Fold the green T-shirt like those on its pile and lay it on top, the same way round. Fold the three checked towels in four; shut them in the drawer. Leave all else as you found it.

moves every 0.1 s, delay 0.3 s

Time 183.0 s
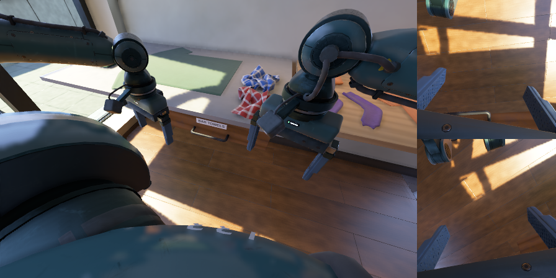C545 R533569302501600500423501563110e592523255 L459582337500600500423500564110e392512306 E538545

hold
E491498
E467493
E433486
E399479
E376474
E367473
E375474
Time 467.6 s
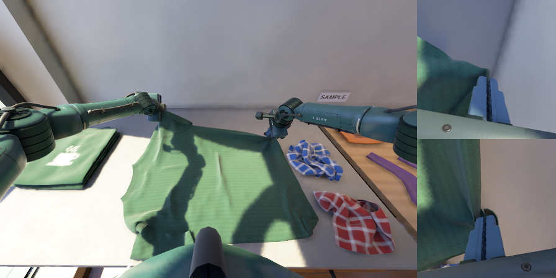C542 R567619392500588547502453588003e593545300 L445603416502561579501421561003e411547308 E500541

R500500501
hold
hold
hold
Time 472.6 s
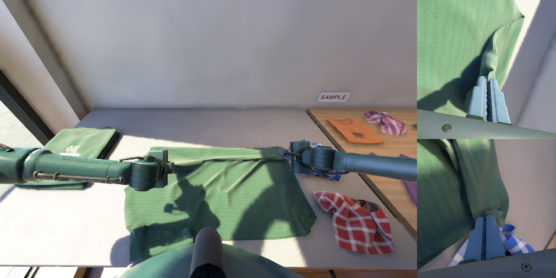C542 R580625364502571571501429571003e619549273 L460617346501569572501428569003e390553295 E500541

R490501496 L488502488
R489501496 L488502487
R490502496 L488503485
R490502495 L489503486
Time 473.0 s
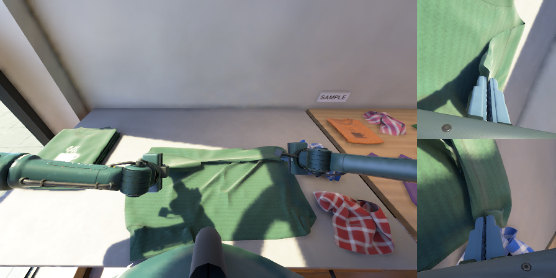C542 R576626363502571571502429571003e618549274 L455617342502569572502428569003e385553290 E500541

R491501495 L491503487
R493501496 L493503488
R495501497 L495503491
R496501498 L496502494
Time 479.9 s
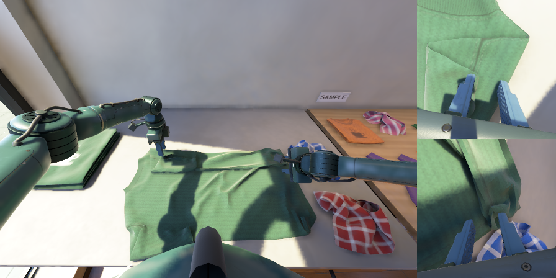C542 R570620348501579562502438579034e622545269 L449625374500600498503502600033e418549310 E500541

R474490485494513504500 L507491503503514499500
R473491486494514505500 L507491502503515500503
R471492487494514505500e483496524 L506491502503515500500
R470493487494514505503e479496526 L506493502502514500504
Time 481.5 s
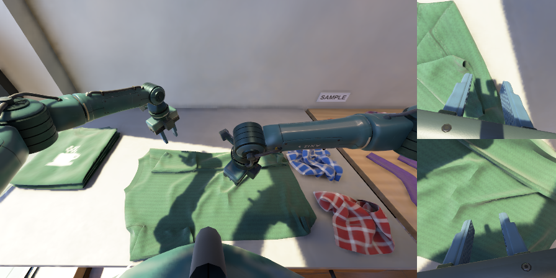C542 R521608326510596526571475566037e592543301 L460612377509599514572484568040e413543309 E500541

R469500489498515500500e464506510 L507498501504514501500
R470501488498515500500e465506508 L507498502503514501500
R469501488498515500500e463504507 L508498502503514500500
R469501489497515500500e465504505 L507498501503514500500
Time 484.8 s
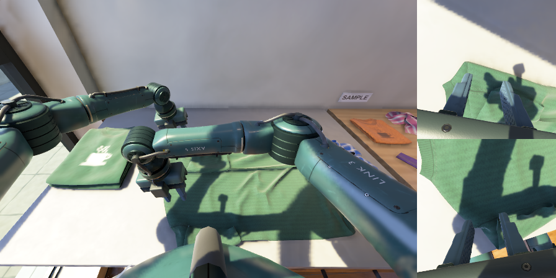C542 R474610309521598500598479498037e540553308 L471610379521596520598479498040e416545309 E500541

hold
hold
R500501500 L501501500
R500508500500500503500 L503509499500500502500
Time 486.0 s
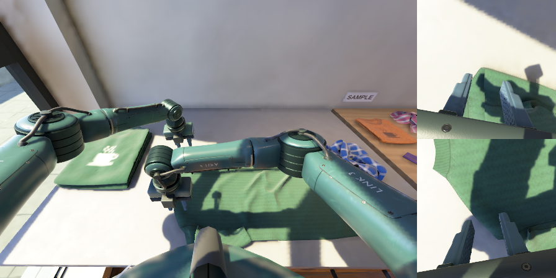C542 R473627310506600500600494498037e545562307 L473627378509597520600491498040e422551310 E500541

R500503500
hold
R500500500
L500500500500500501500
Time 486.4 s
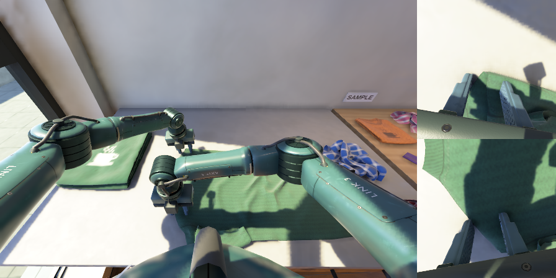C542 R473633310505600500600495498037e545566306 L473633378509597520600491498040e424556310 E500541

R500501500 L500501500
R500502500 L500502500
R500503500 L500503500
R500503500 L500503501
L501503501
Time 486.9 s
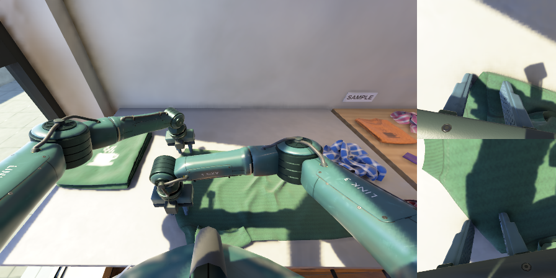C542 R473634310505600500600495498037e545566306 L473633378509597521600492498040e425556310 E500541

R501503500 L501503500
L500503500
R500503500500500500494 L500503500500500500493
hold
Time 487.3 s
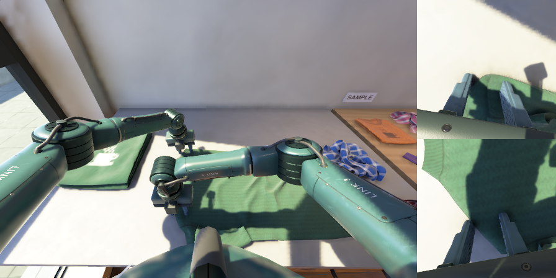C542 R473634310505600500600495498036e545566306 L473634379508597521600492498041e425557310 E500541

L501503500
hold
R501503500499500499493 L501503500500500500493
hold
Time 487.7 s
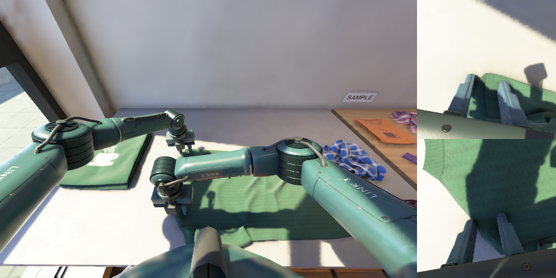C542 R473634310504600500600496498031e545566306 L473634379508597521600492498034e425557310 E500541

L499503500
hold
R501502500500500500494 L499503500500500500492
hold
R501503500
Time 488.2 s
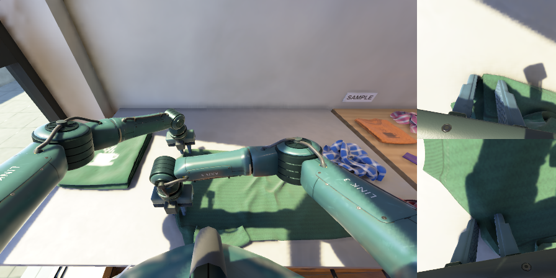C542 R473634310505600500600495498024e545566306 L474634379509597521600491498027e425557310 E500541

hold
R501503500500501499493 L498504500499500501493
hold
hold
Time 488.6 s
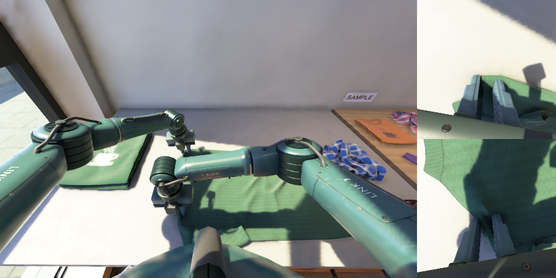C542 R473634310505600500600495498018e545566306 L474634379509597521600491498020e425557310 E500541

hold
R500502500499500500496 L498503499500500501494
hold
R500503500 L498504500
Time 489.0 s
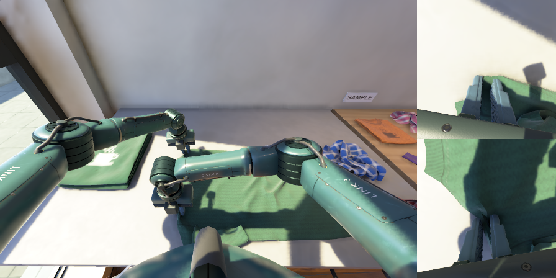C542 R473634310505600501600495498012e545566306 L474634379509597521600491498014e425557310 E500541

L499504500
hold
hold
hold
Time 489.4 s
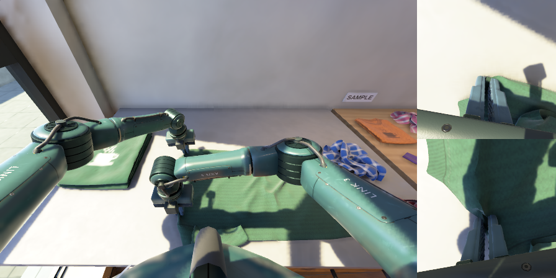C542 R473634310505600500600495498007e545566306 L474633379509597521600491498007e425557310 E500541

L499503500
hold
hold
hold
hold
R500502500
hold
R500503500
hold
hold
L499504500
hold
hold
hold
L499503500
hold
R500502500
hold
R500503500
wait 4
L499504500
hold
R500502500
L499503500
R500503500
hold
hold
hold
L499504500
hold
hold
L499503500
hold
hold
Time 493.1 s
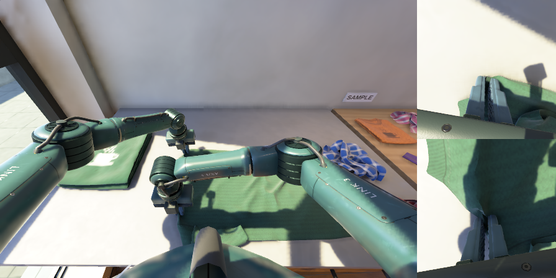C542 R473634310505600500600495498007e545566306 L474633379509597521600491498007e425557310 E500541

hold
R500502500
L499504500
R500503500
hold
L499503500
hold
hold
L499504500
hold
hold
R500502500 L499503500
hold
R500503500
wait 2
R499499500500499500500 L496500499499500499500
R497496500 L493497499499500497500
R491494501500499499495 L487496501501500496495
R485494501500500498500 L483495503502500494500
R480496502 L480496503502500494500
R477498502500500498500 L479497504502500494500
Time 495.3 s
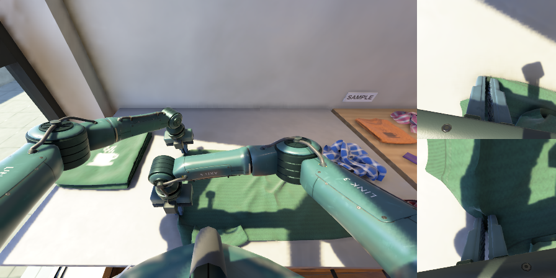C542 R471632310506600500600494499006e543565306 L471632378512597521599488498005e421556309 E500541

R478499503 L479499504502500495500
R479500502 L479500503501500496500
R480502503 L479502503501500498500
R479502503 L479502503501499498500
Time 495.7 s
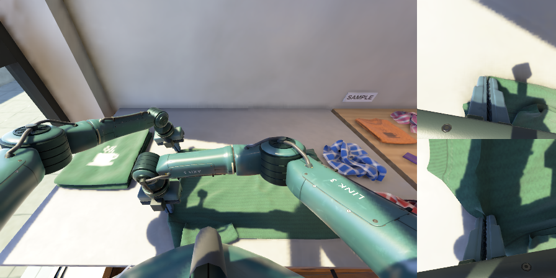C542 R462631311509600500600491499004e532564304 L463631380520595523598480498003e412557307 E500541

R481503503 L481503503
R483503502 L484503503501500499500
R487502502e488513489 L488503502
R492502502e493524487 L491502501e497498498
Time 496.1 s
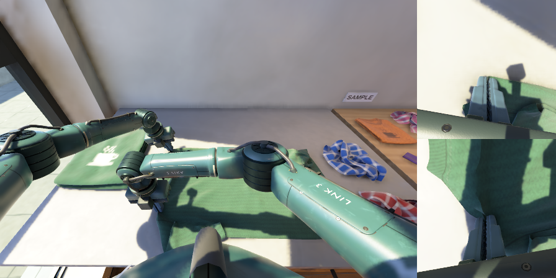C542 R455632312509600500600491499004e525564302 L455632381523594524597477498003e408558305 E500541

Re498520490 L495502501
hold
hold
hold
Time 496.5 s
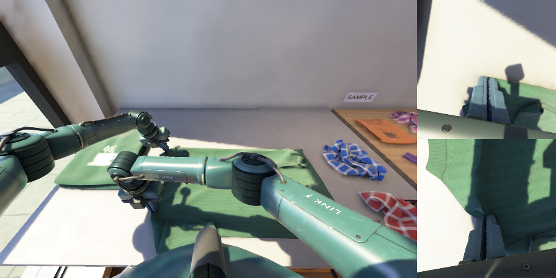C542 R450632313508600499600492499004e520569297 L451632382524594525597476498003e406559304 E500541

L500501500500500499500
R500500500500500500516 L500501500500500499517
hold
L500500500
hold
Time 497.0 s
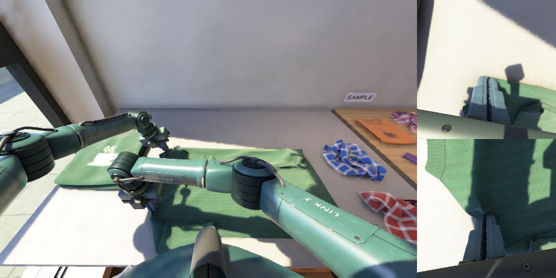C542 R450633313508600500600492499004e520571296 L451632382524594525597476498003e406558304 E500541

hold
hold
R495500500500501503500 L495500500
R490499501500501507505 L490498500500499501505
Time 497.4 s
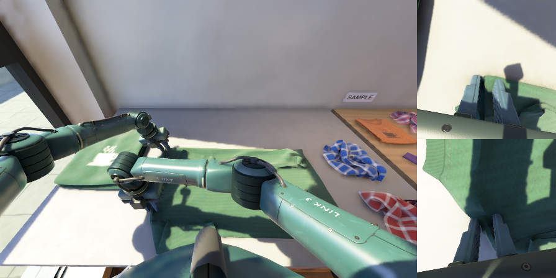C542 R451633313508600500600492499020e520571296 L450633382524594525597475498020e406559303 E500541

R489493501500500509500 L485492499499499502500
R492485500500500510507 L484484498499500504507
R497476499500497507500 L486475495498498505500
R503470499500494504500 L489471491497494505500
R512473498500490501500 L493474487496490503500
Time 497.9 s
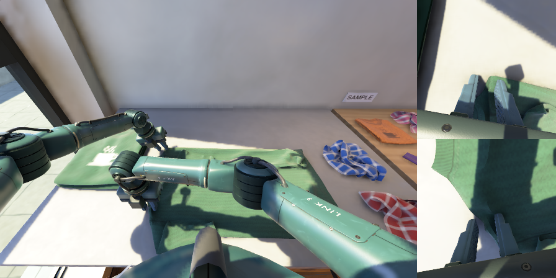C542 R447631313499600500600501498028e523572298 L446630382522594525597477499028e403556302 E500541

R521479498500486499500 L495480484495487502500
R530484498500484498500 L496483481495485501500e488485494
R536485498500484499503 L497485478495485501503e487484492
R544487498501485499500 L496487475495485501500
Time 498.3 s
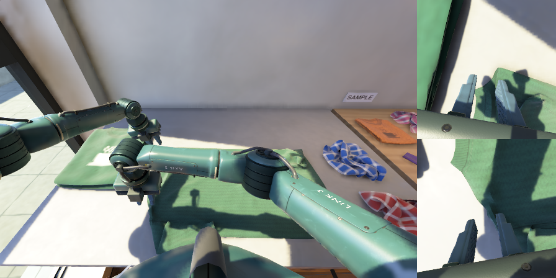C542 R449621312493600500600507506028e527569301 L442621379515596523598483507028e399551301 E500541

R549488497501485498500 L497488473495485500500
R553490497500484498500 L498489471495485500500
R554491497500484498500 L498490470495485501503
R556493497500484498500 L498492469495485501500
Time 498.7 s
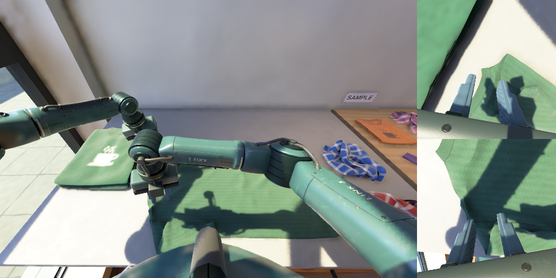C542 R466614311495600500595504532031e547566306 L440614368508598519594486532031e392544297 E500541

R555494497500484498500 L498494469495485501500
R553495497500484498500 L497496468495484500500e488493489
R549497496500484498500e546497489 L497497468495484500500
R545499496500484498500 L497498468496485500500
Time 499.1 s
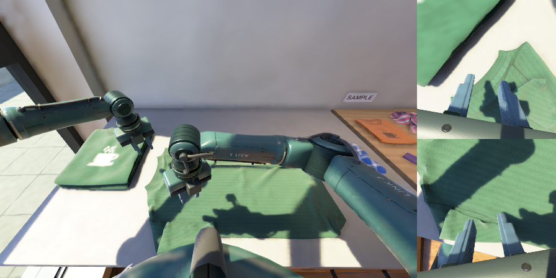C542 R486610310497600500587502550031e563565306 L438610357504599515586489550034e387542294 E500541

R541500496500484499503 L497500469497485500503
R539499497500485499500 L497500469497484500500
R538501495500485499500 L497501467497484500500e488498485
R537501495500484499500 L497501467498485499500e488498484
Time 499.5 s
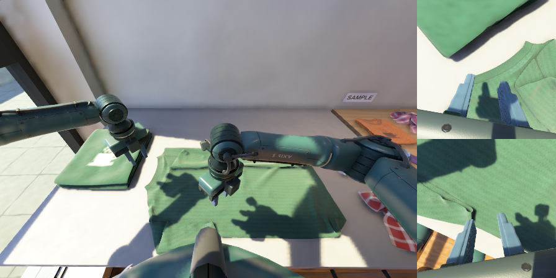C542 R509609308499600500571500571032e586562300 L437608342500600509570493571034e380540287 E500541

R537501495500484500500 L496500467498485499500e487499482
R537501495500484500500 L496501465498484500500e487500481
R536501494500484500500 L496502464498484500500
R536501494500484499500 L496502463497484499500
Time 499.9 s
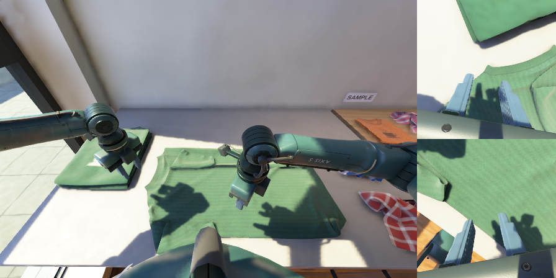C542 R523609306500600500555500584034e598560294 L435609330499600507554495584037e376540282 E500541

R535501494500485499500 L496502463497485499503
R534503494499485500500 L496502462498485499500
R533503494499485500500 L496503462498485500500
R530503494500486500500 L496503465498486500500
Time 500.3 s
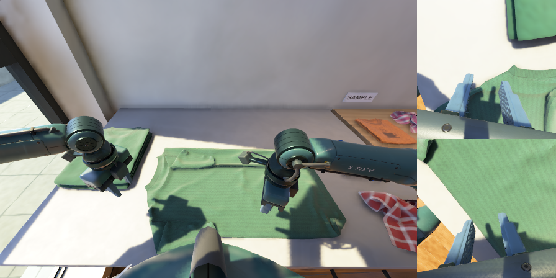C542 R540609303500600500531500595034e614556279 L433609313499600503531497595037e370541271 E500541

R526503494500487499500 L497503469498488500500
R520503496500490499500 L498503475498490499500
R514502497500494500500 L499502483499493500500
R507501499500497500500 L499501492
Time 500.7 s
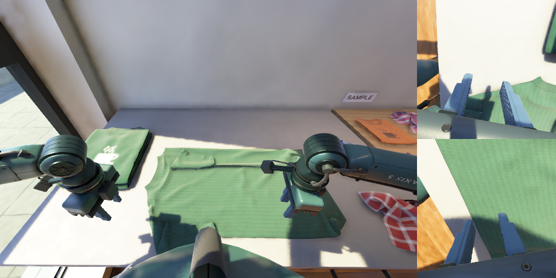C542 R552610301499600500513500599034e621553269 L431610300499600501512499599040e366542264 E500541

R502500500
hold
hold
hold
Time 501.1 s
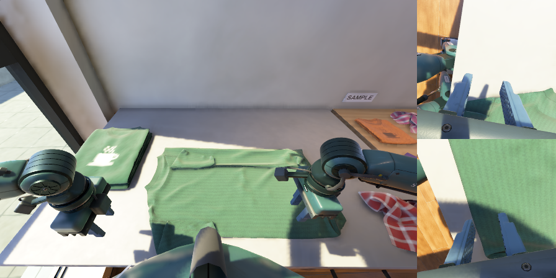C542 R558611299500600500503500600034e624552262 L431611292499600500502500600040e364543259 E500541

hold
B500499500
B500494500
B500487500
B500480501
B500474501
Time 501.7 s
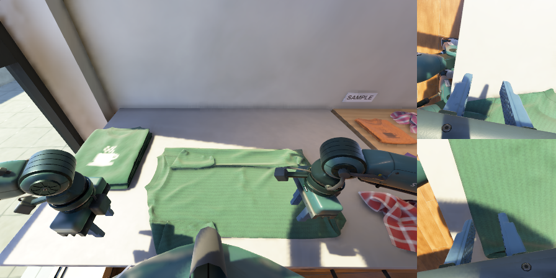C542 R558611299500600500503500600034e624552262 L430611292499600500502500600040e365543259 E500541

B500470501
B500467501
B500465501
B500465501
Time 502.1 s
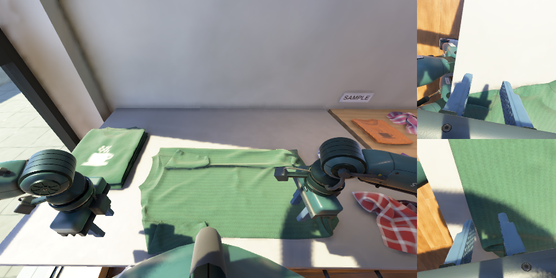C542 R558611299500600500503500600034e624552262 L431611292499600500502500600040e365543259 E500541

B500467500
B500470500
B500474501
B500479501
